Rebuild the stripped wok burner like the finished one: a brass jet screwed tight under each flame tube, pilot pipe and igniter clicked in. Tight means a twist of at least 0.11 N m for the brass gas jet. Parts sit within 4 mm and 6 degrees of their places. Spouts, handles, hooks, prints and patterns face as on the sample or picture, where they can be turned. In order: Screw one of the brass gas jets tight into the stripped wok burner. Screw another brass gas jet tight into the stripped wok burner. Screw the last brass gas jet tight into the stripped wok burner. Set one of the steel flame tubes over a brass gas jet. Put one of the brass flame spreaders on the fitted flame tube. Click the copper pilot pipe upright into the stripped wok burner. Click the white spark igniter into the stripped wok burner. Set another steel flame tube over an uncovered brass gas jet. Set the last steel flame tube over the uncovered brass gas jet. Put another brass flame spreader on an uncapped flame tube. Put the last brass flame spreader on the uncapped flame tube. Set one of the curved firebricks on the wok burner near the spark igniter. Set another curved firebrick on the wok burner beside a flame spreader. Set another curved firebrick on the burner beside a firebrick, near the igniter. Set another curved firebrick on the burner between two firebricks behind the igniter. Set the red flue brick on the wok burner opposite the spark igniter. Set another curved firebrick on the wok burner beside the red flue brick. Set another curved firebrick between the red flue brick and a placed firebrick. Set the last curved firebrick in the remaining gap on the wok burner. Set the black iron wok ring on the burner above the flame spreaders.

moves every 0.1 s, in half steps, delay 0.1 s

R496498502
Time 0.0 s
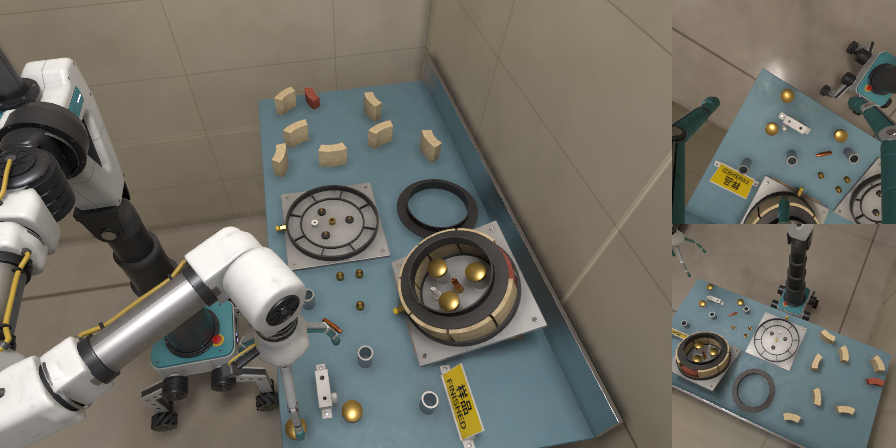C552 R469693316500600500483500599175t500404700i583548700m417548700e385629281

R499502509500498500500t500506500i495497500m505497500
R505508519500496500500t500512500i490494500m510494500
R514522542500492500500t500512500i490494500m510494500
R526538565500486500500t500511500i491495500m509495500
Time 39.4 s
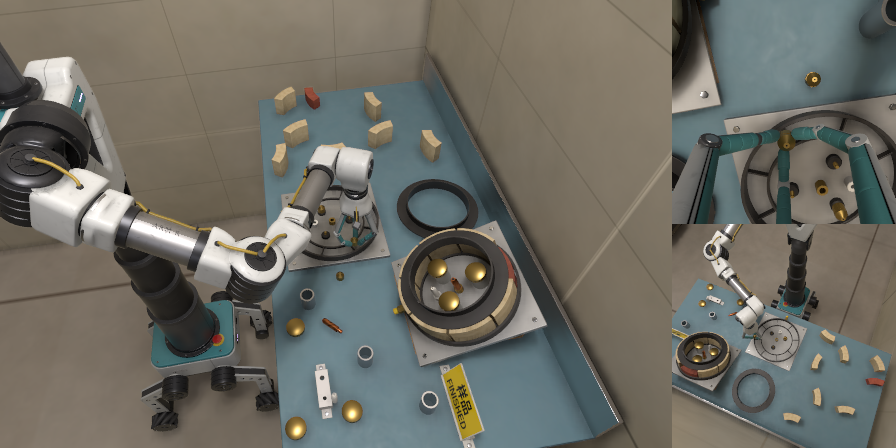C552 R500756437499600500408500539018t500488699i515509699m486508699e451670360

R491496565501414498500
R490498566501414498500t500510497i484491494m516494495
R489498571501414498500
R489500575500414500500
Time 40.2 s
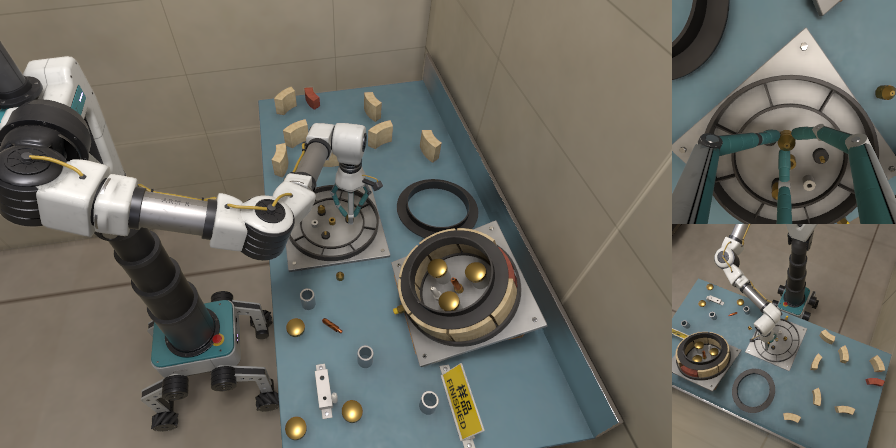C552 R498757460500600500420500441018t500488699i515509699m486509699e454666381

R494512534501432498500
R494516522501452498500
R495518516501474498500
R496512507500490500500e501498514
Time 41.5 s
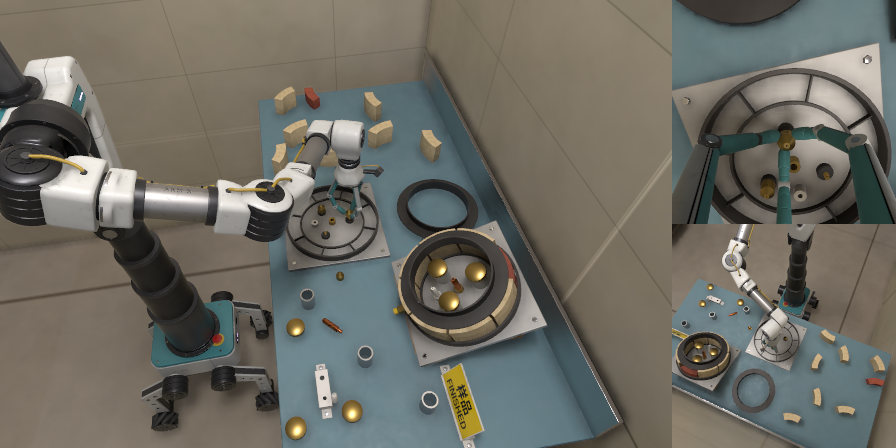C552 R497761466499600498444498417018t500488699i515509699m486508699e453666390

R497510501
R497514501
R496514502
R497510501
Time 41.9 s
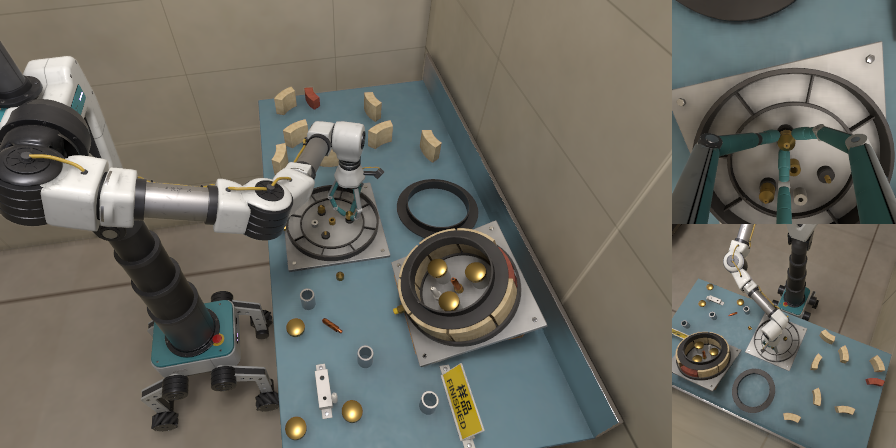C552 R497763466499600498444498417018t500488699i515509699m486508699e453667390

hold
hold
R497500498501516498500t500510497i481491493m518493494
R494500494504536498500t500511496i479490492m519492492
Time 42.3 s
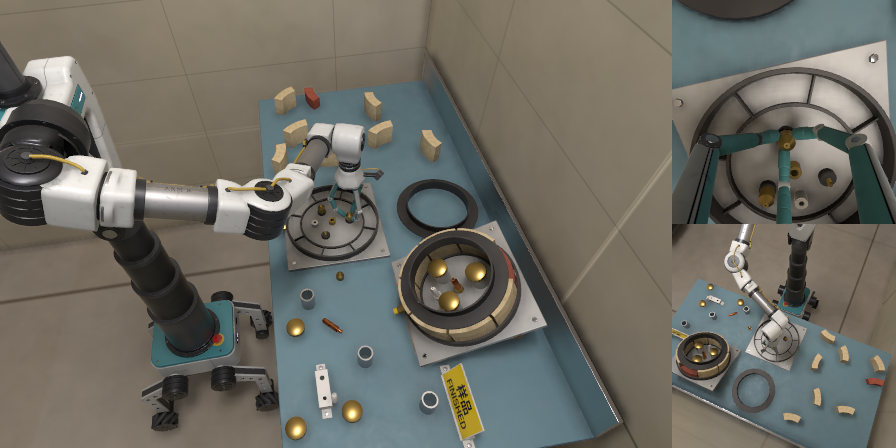C552 R497765466499600498444498417018t500488699i515509699m486508699e453667391

R494500494504570498500
R494500494501600498500i479491492
R495500497500622500500
R495502497499632502500e491520504
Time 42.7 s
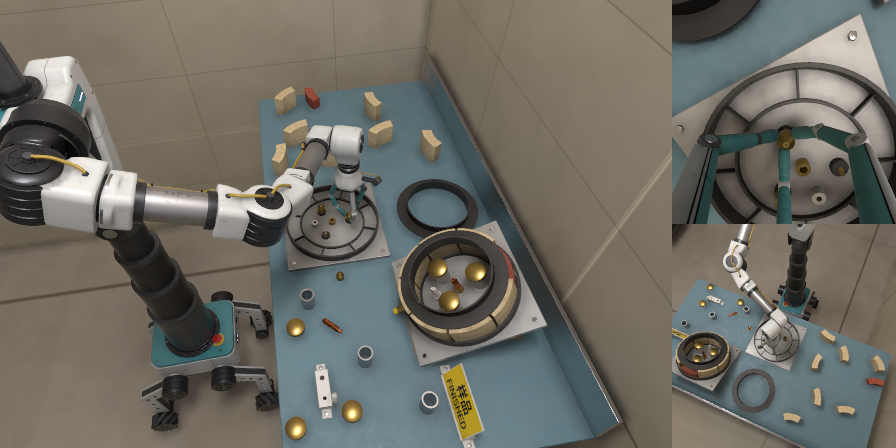C552 R497765465500600500414501449018t500487699i515508699m487508698e452671388

R494500499499634502500
R494500499499634502500
R494500499500634500500
R493500500500634500500
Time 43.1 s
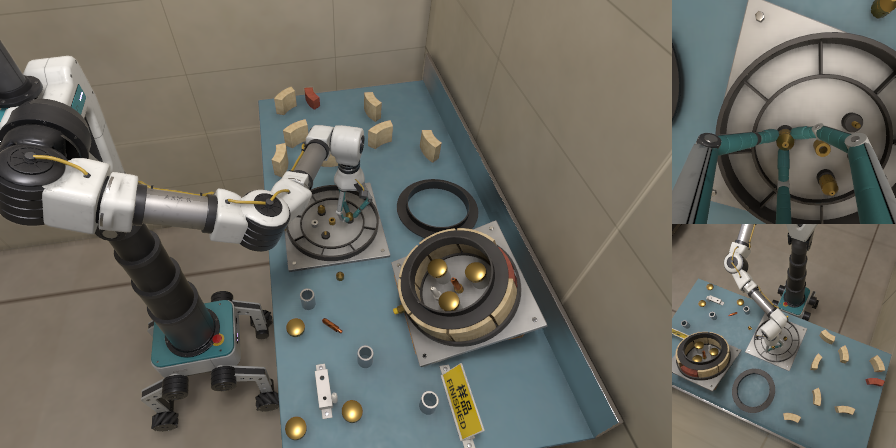C552 R497765465500600500401500515018t500486699i515508699m487507698e450673388

R493502500500632500500
R495502501499632502500
R493500503499634502500e485524512
R493500503499634502500
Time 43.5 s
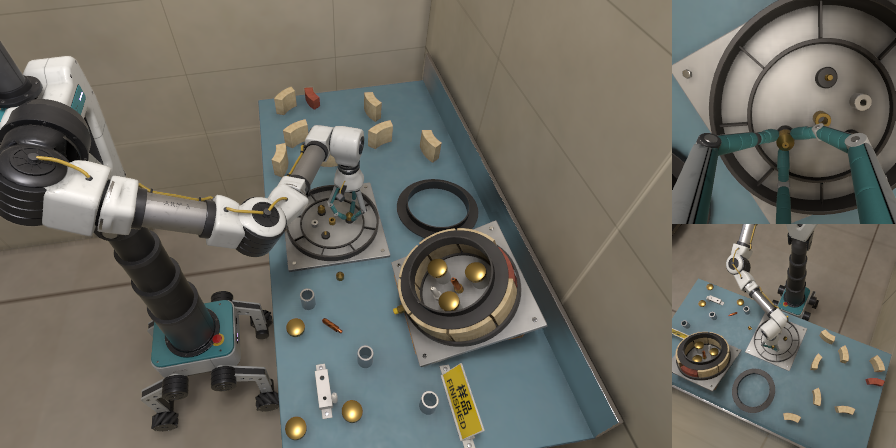C552 R497765465500600500449500586017t500487699i515508699m486507698e447679389

R495500504500634500500
R495500504500634500500
R495500504500634500500
R495500504500634500500
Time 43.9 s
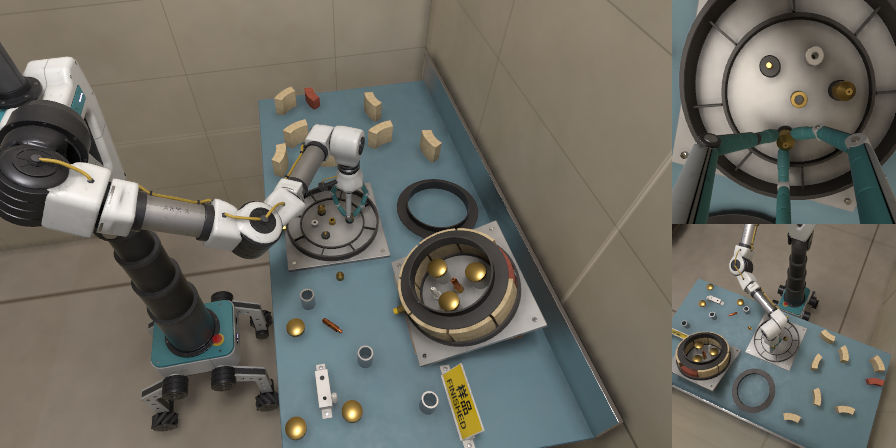C552 R497765465500600500526500597017t500487699i515508699m486507698e444684390

R497500505498632499500
R498502503498632499500e479524520
R498502503498634499500
R498500503500634500500
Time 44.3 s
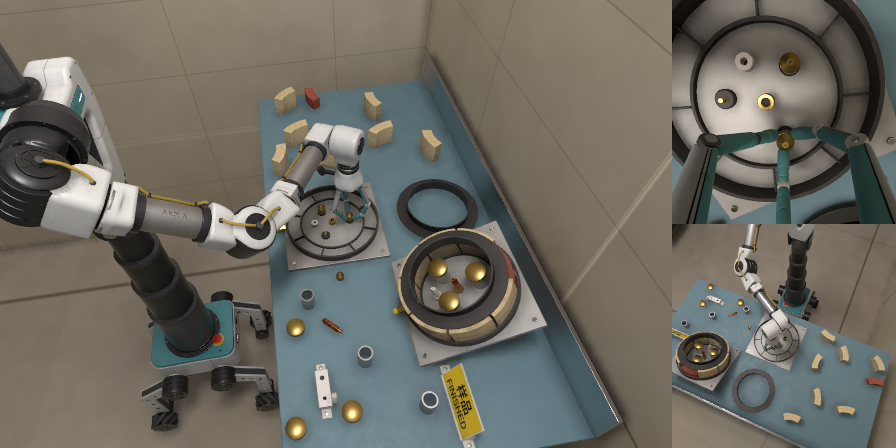C552 R497765465500600500581500558017t500487699i514508699m486507698e440688393

R501500503501634498500
R501500503501634498500
R499502502498634499500e472520527
R500502500498634499500t501513496i479492492m519493494
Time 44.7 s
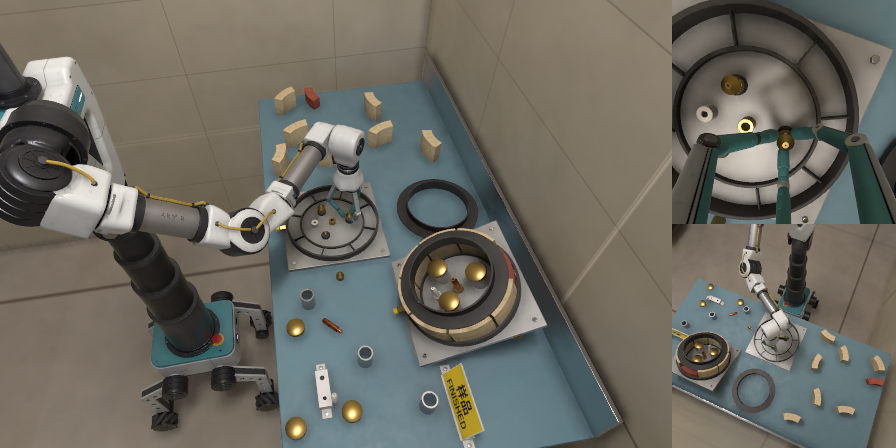C552 R497765465500600500599500483017t500487699i514508698m486507698e436693396

R500502500498634499500t501513496
R501502498498634499500t501513496
R499502497498634499500e473514533
R499502497498626499500t500509497i485493495m515495495
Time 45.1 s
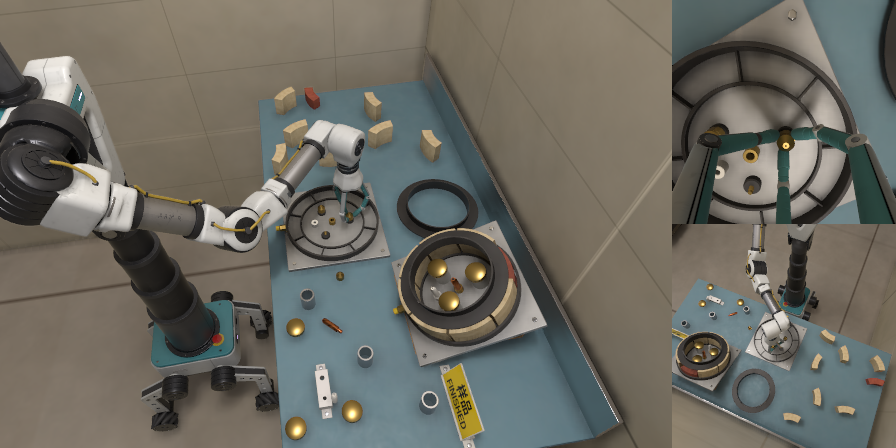C552 R497765466500600500557500418017t500487699i514509698m486507699e431696402

R498502496498592499500t500503499i495498498m505498498
R498502496t500499500i500501500m499500500
Rt500499500i501501500m499501500
R498502496500496500500t500499500i501501500m498501500
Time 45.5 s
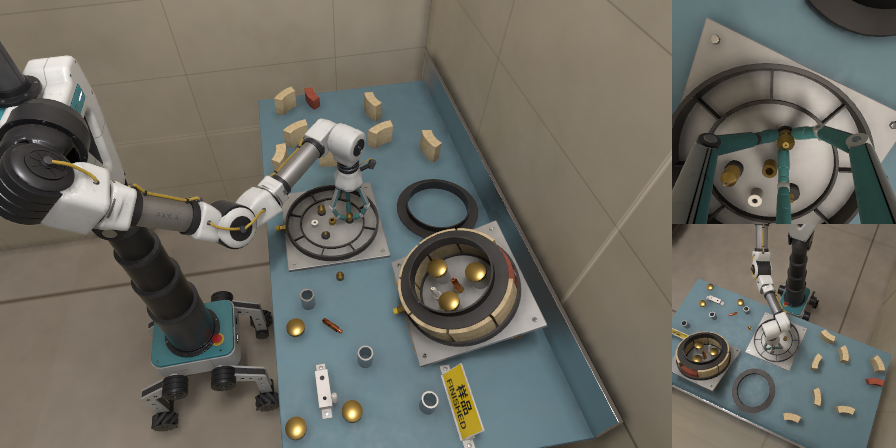C552 R497765466500600500502500400020t500485699i516509699m485508698e427698406

R498500496500456500500t500498500i501502500m498502500
R499500497500412500500t500494500i503503500m496503500
R500498500500380500500t500493500i504503500e533482469
R499498502500366500500i502501501m498501501
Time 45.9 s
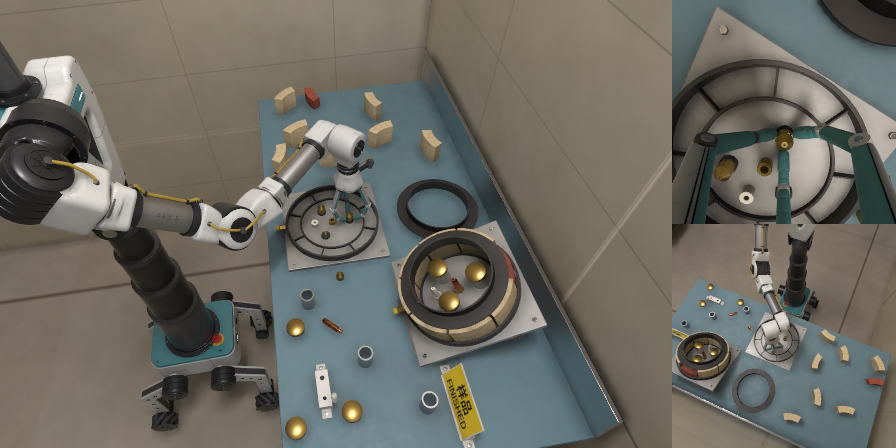C552 R497765465500600500524500403026t500482699i517511699m483510699e428697404

R497496501500364500500m499501501
R497496501500362500500
R497496501500362500500e534472471
R497498501500362500500
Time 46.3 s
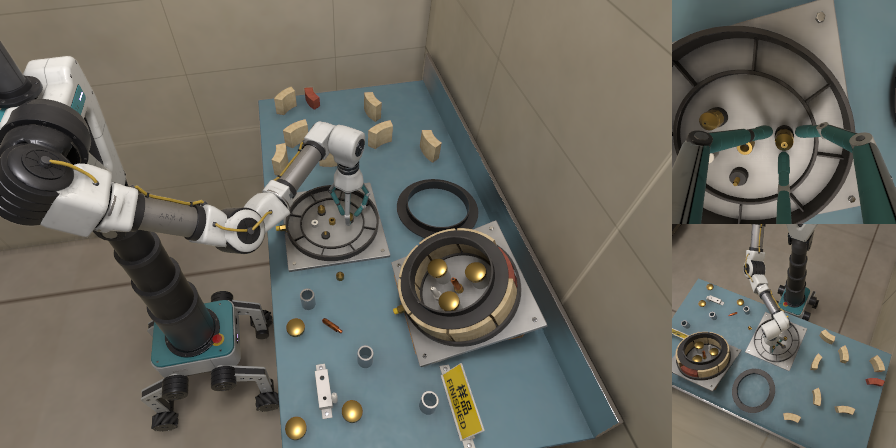C552 R497765465500600500591500459033t500477699i519512700m480511700e435693397

R497496501500364500500
R497498501502364501500
R498496503502364501500
R499498502500362500500e531466484
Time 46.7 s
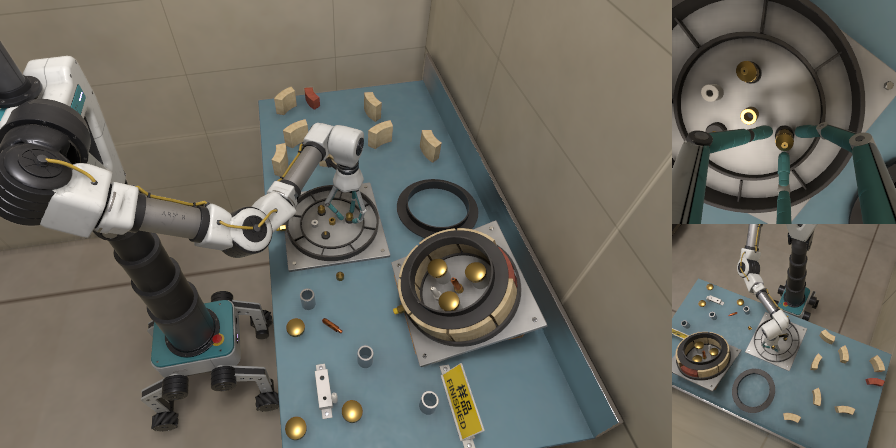C552 R497765465501600500596500530033t500477699i519512700m480511700e439690394

R499498502500362500500
R498496499500362500500
R497496501499364502500
R496496502500364500500
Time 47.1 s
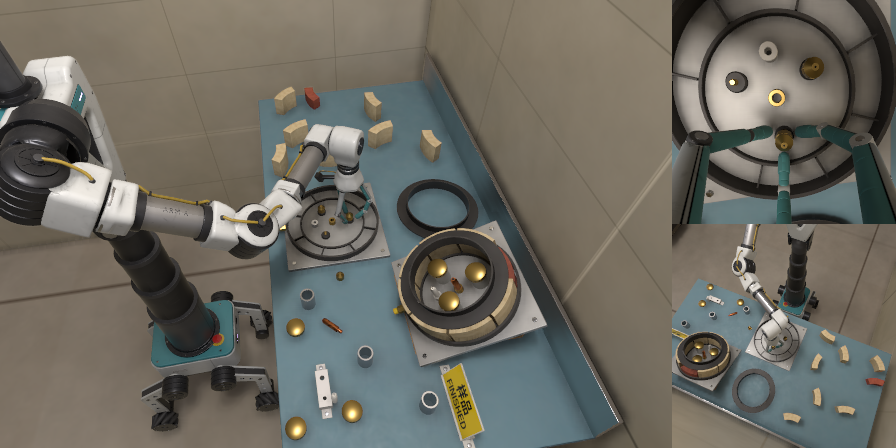C552 R497765465500600500534500594033t500477699i519512700m480511700e444683390

R499496502500362500500
R497498501500362500500e521466492
R497498501500362500500
R497498501500362500500
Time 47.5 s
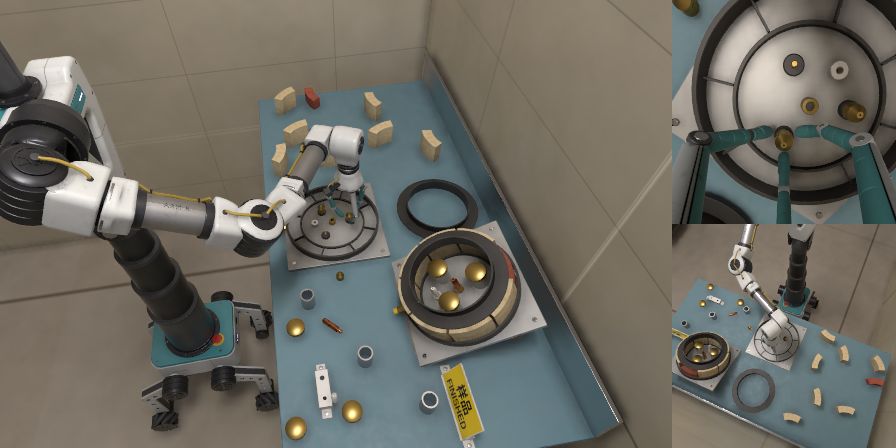C552 R497765465500600500454500589033t500477699i519512700m480511700e448678388

R497498501500362500500
R499496502500364500500
R497498501500364500500
R499496502500364500500
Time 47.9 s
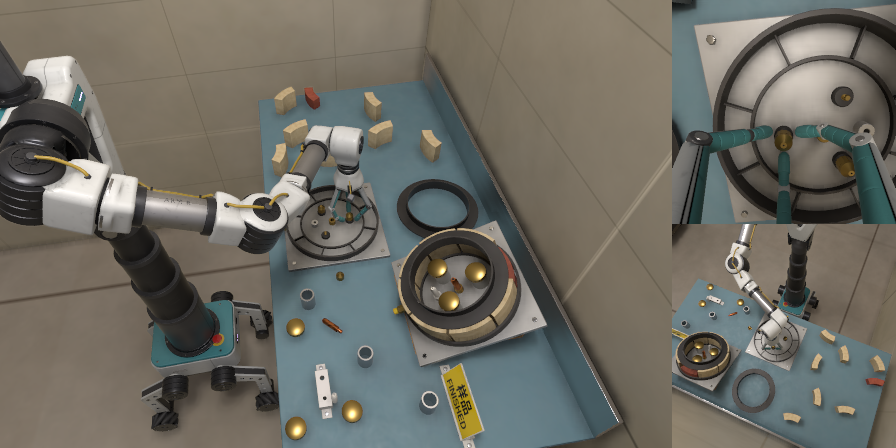C552 R497765465500600500404500527033t500477699i519512700m480511700e450673388

R497498501500362500500e513472501
R499496502500362500500
R497496501500362500500
R497498501500370500500t500501501i497498500m502499500
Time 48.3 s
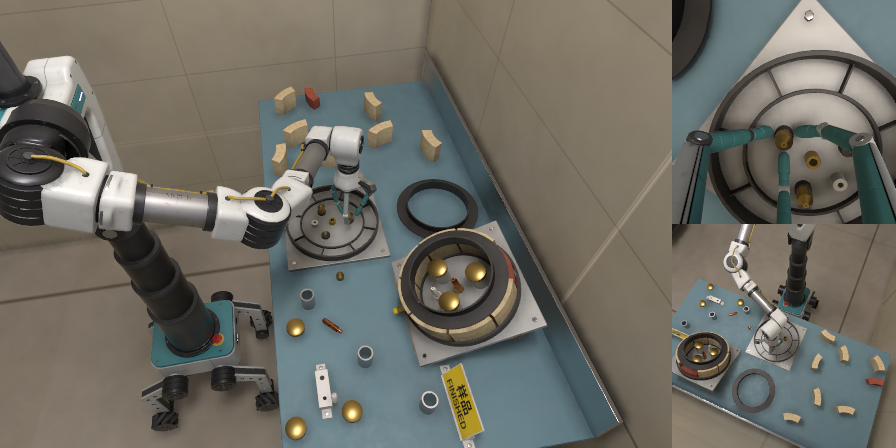C552 R497765465500600500415500448033t500477699i519512700m480511700e452669388

R497498501500410500500t500504501i496497500m504497500
R497498501500454500500i496497500
Rt500506500i496497500m504498500
Rt500506500i495497500m505498500
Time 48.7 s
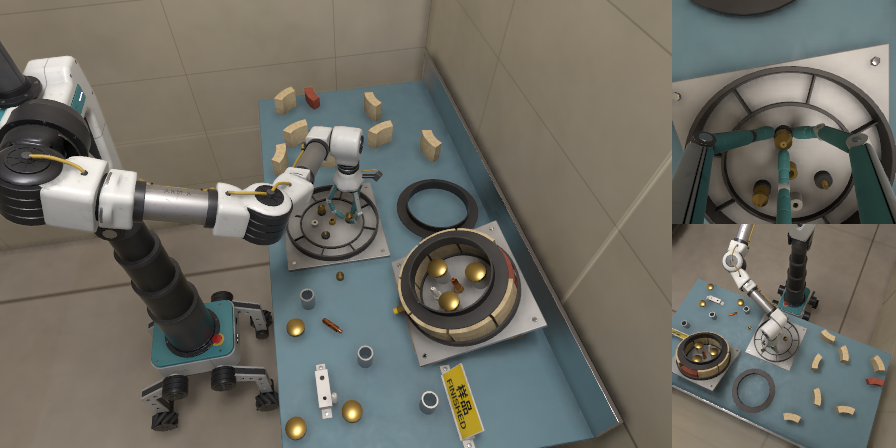C552 R497765465500600500449500414025t500480700i516509700m483509700e453668388

Rt500506500i495497500m505498500
Rt500502499i498499499m501500499
Rt500507497i491495496m508495497
Rt500513495i484490493m515491494
R497498501500508500500t500517494i479488491m519488492
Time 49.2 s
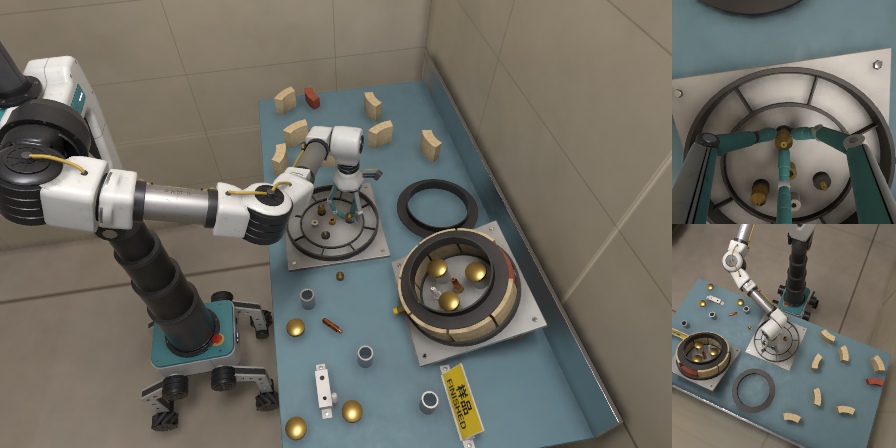C552 R497765465500600500451500413019t500484700i513508700m486508699e453667388

R497498501500524500500
R497498501500552500500
R497496501500588500500t500513496i483490494m516491494e496510502
R497496501500614500500t500511497i487491495m513493495
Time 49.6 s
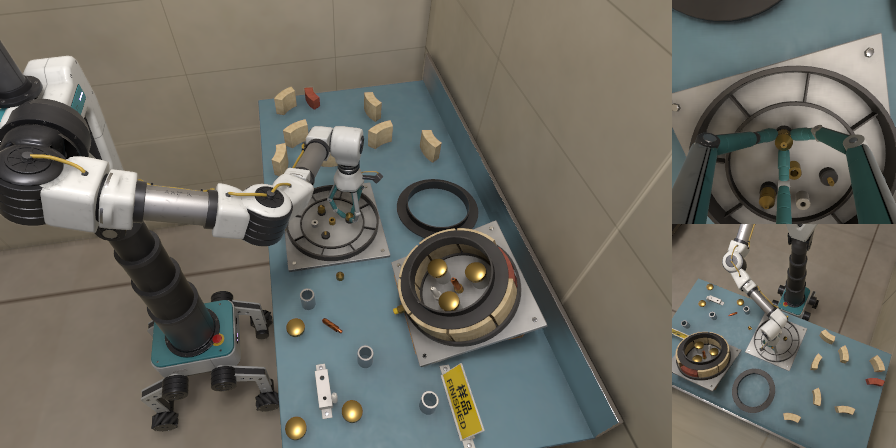C552 R497765465500600500435500424018t500485699i513508699m487508699e453668388

R497498501500628500500
R497498501498632499500t500512496i485491494m514492494
R497498501498634499500t500513496i483490493m516491494
R497498501498634499500t500515495i481489492m518489493e490520505
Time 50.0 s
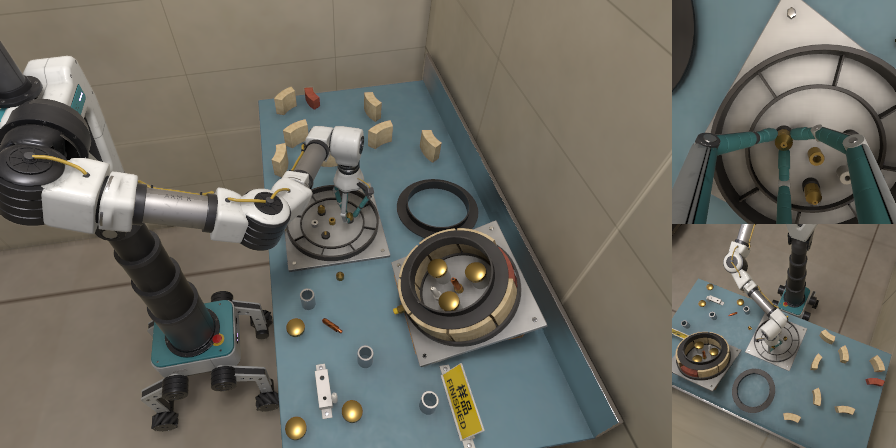C552 R497765465500600500400500499018t500484699i513508699m487508699e451673388

R497498501500634500500t500516495i481488492m519489492
R497498501500632500500
R497498501500632500500t500515495
R497498501500634500500
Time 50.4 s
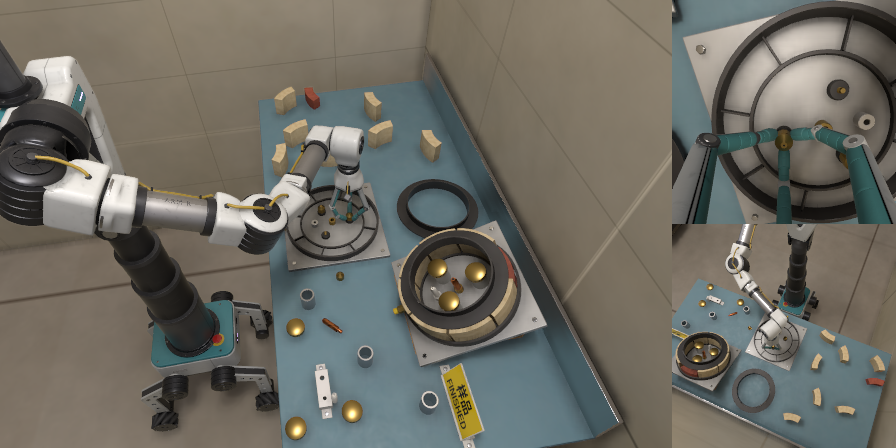C552 R497765465500600500429500571018t500485699i513508699m487508699e448677388

R497498501500634500500
R497498501500634500500
R497498501498634499500e484522511
R497498501498634499500t500512496i483489493m516490494
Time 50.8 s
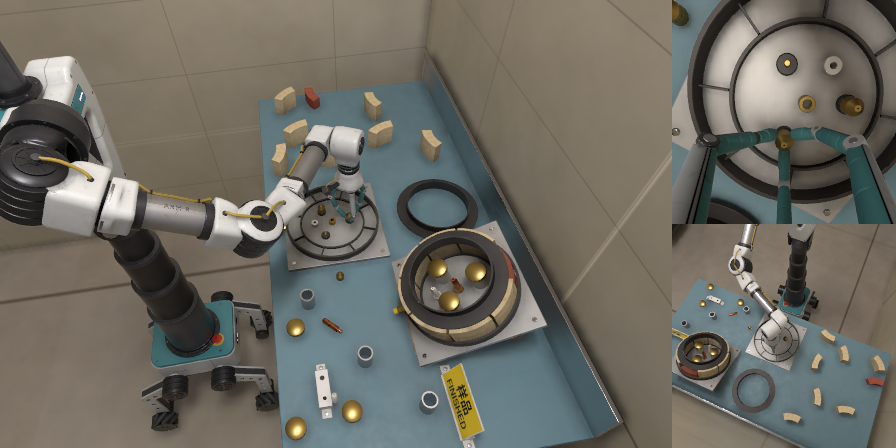C552 R497765465500600500502500600018t500485699i513508699m487508699e445682389

R497498501498634499500t500514495i481488492m518489492
R497498501500634500500t500515495m519489492
R497498501500632500500
R497498501500632500500m519488492
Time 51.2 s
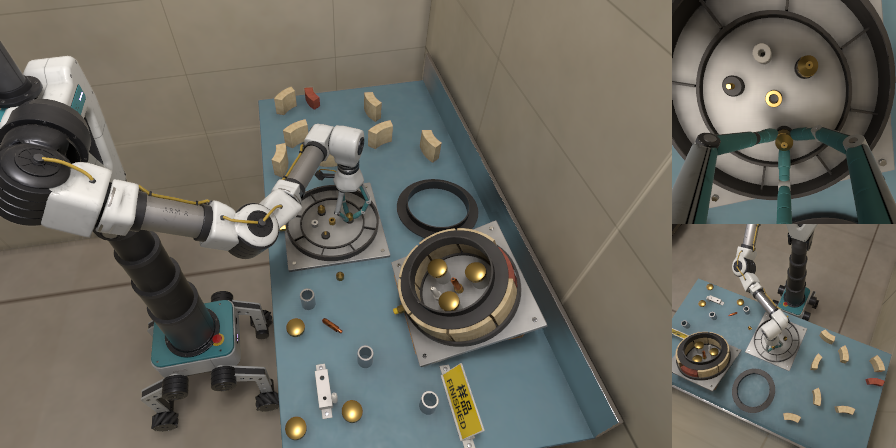C552 R497765465500600500573500568018t500485699i513508699m487508699e441687392

R497498501500634500500e479524520
R497498501498634499500t500510497i486491495m513492495
R497498501498634499500t500511497i484490494m515491494
R497498501498634499500t500513496i482489492m517489493
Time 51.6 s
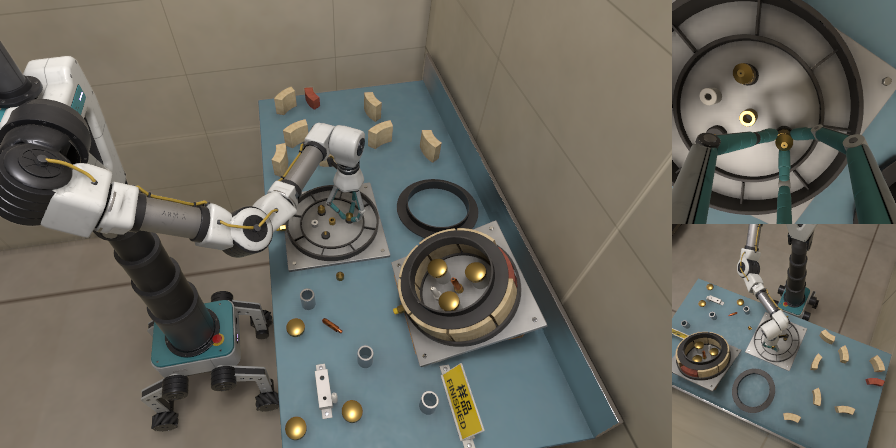C552 R497765465500600500600500495018t500485699i514508700m487508699e437691395

R497498501500634500500t500515495i479488491m518488492
R497498501500632500500e473518528
R497498501500632500500i480488492
R497498501498632499500m519489492
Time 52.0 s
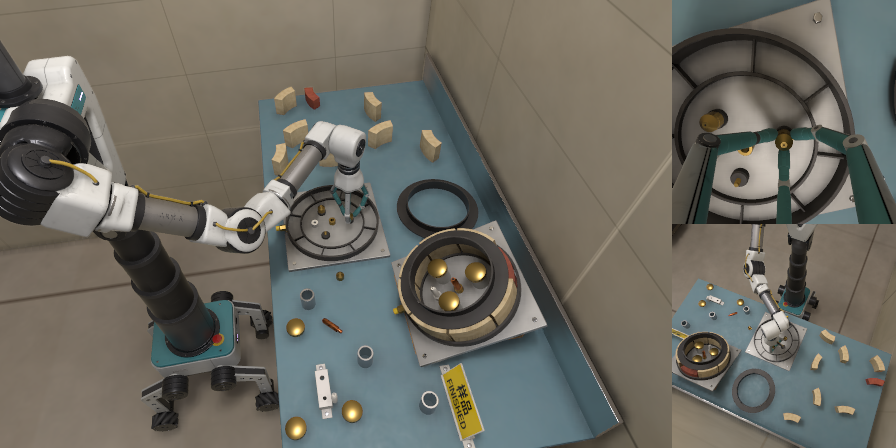C552 R497765465500600500574500432018t500485699i513508699m487507699e433694399

R496498500498634499500
R496498500498610499500t500508498i490494497m510495497e478510529
R497498501498570499500t500501500i499500500m500499500
Rt500499500i500501500m499500500
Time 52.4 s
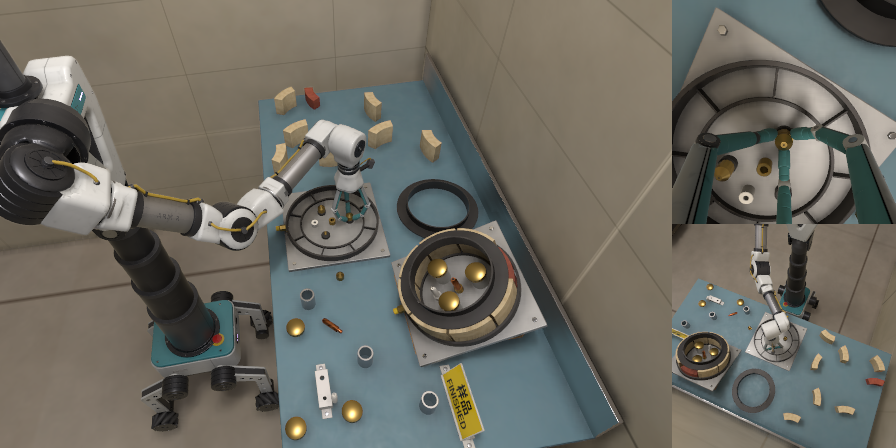C552 R497765465500600500506500400019t500484700i514508700m487508699e428697405

R497500501500508500500t500499500i501501500m498500500
R497500501500474500500t500498499i501501499m498501499
R497498501500430500500t500498500i502501500m498501500
R497498501500392500500t500495500i505503500m496503500
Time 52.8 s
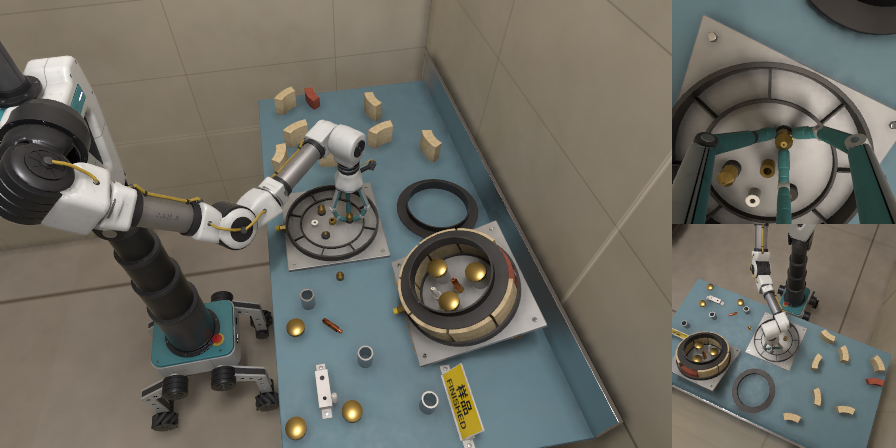C552 R497765465500600500511500401023t500482699i516509700m485509699e427697405

R499496502500372500500e534480467
R499496502500364500500m497502500
R499496502500362500500i501500500
R497498501502362501500
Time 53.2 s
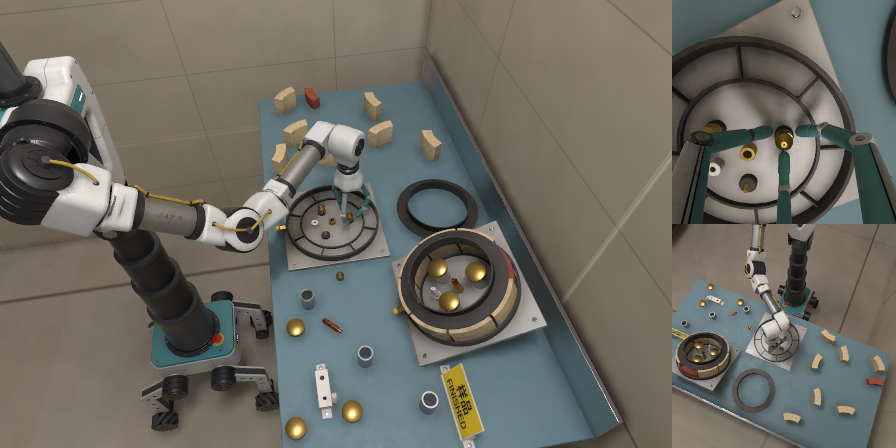C552 R497765465500600499576499435033t500477700i520512700m481511699e432695400

R497498501502364501500e534472471
R497498501502364501500
R497498501500364500500
R496496502500362500500
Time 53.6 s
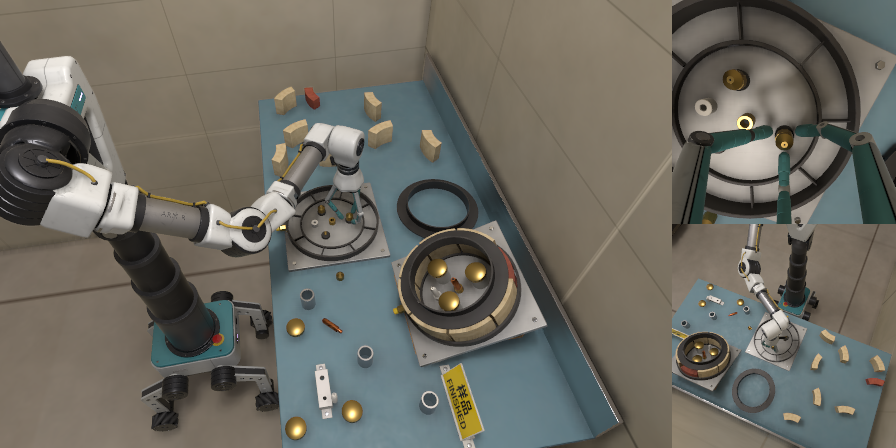C552 R497765465500600500599500511033t500477700i520511700m480512699e437691395

R499496502500362500500
R499498502500362500500
R499498502500362500500e529464487
R497498501499364502500
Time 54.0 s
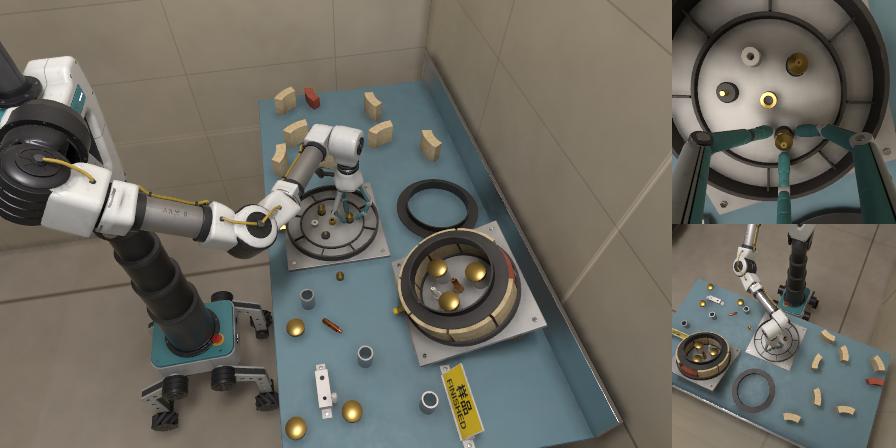C552 R497765465501600500551500586033t500477700i520511700m480512699e443685391

R497496501500364500500
R497496501500364500500
R497498501500362500500
R499498502500362500500
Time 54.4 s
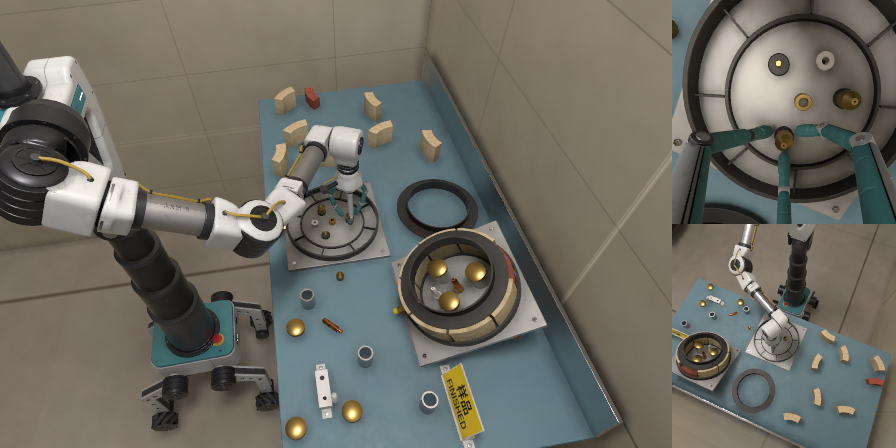C552 R497765465501600500482500598033t500477700i520511700m480512699e446681389

R498498503500362500500
R497496501500362500500
R497496501500362500500e517468499
R497498501500362500500
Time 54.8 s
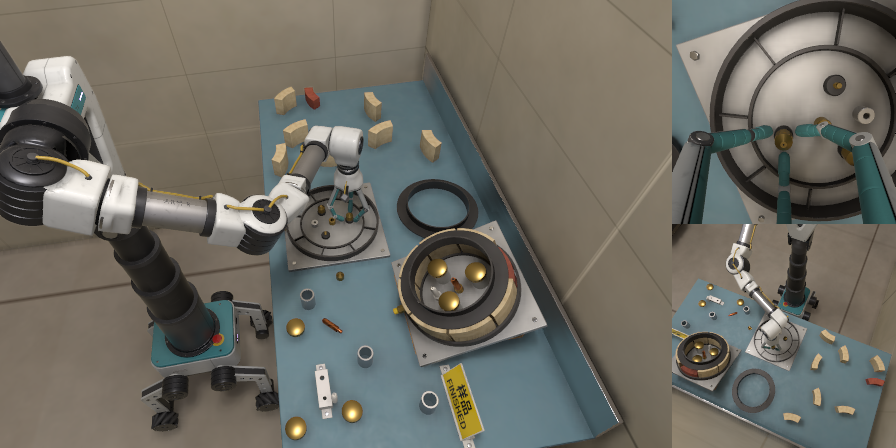C552 R497765465500600500415500553033t500477700i520511700m480512699e449676388

R499498502500364500500
R497498501500364500500
R497498501500364500500
R497498501500362500500
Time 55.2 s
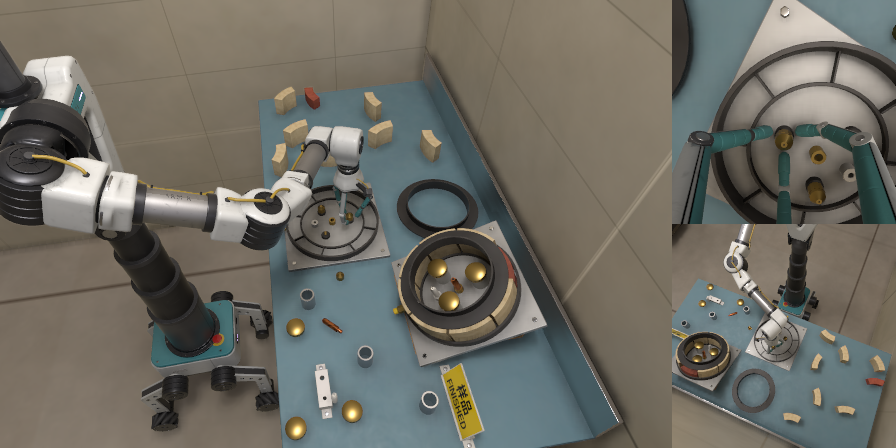C552 R497765465500600500406500465033t500477700i520511700m480512699e452671388

R499498502500362500500e511474505
R499496502500388500500t500505500i495497500m503498501
R497496501500432500500
Rt500505500i495497500m504498500
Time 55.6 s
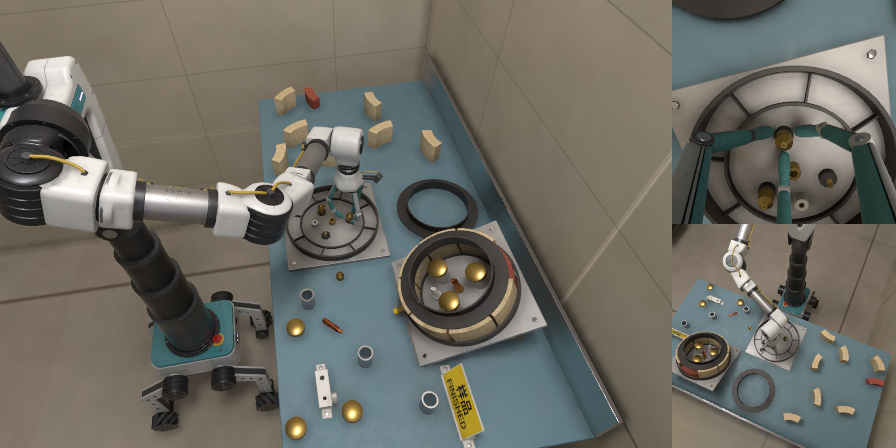C552 R497765465500600500446500416029t500480700i518510700m482511700e453667388

Rt500505500i495497500m505497500
Rt500505500i495497500m505497500
Rt500501500i499500500m505497500
Rt500504498i494497497m505497498
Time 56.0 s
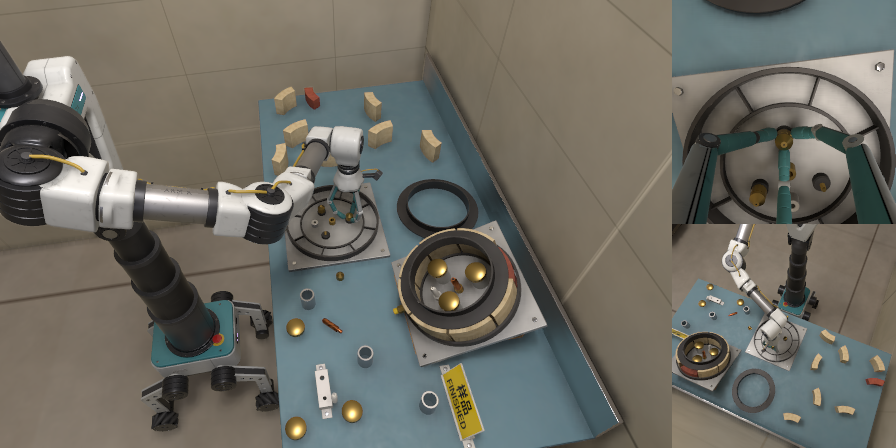C552 R497765465500600500452500412021t500483700i515508701m486509701e453667388

Rt500510496i486493494m511493495
Rt500515495i481489492m516490493
Rt500512496i485491494m513492494
R497498501500508500500
R497498501500524500500
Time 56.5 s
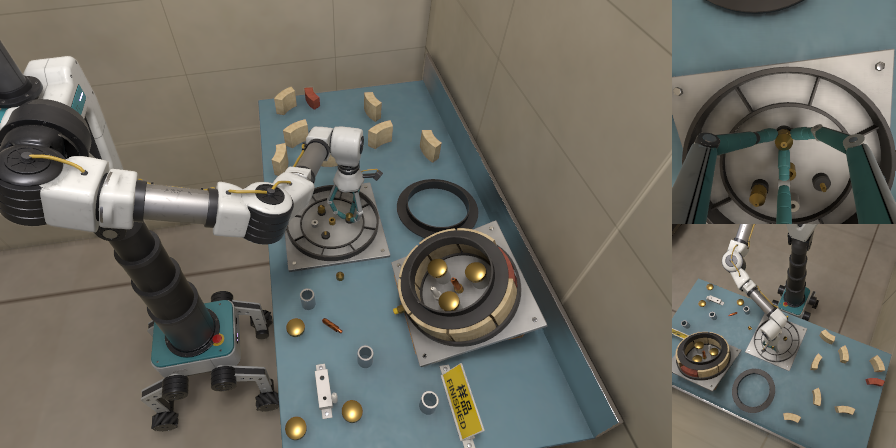C552 R497765465500600500452500412018t500484699i514507699m487508699e453667388

R497498501500552500500i485492495
R497498501498588499500
R497498501498614499500
R497498501498628499500
